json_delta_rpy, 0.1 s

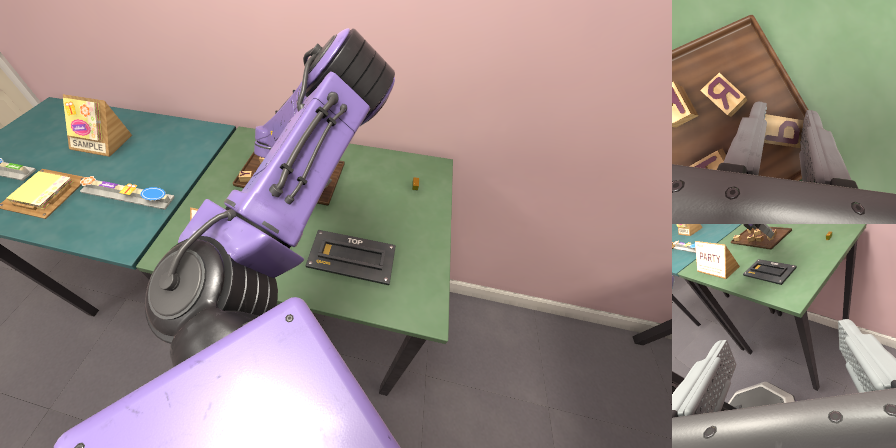R 335 -187 1110, 13 90 -43, 98 -17 -6, 94. L 414 611 889, 57 2 -82, 3 -100 0, 33. Base. Head 56 52. Camera 93 63 1493, 34 51 -79, 83 -56 0

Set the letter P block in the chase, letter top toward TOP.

{"left": {"position": {"x": 0.4, "y": -11.5, "z": 17.8}, "rotation": {"roll": 0.0, "pitch": 0.0, "yaw": 6.1}, "grip": 0.27}}
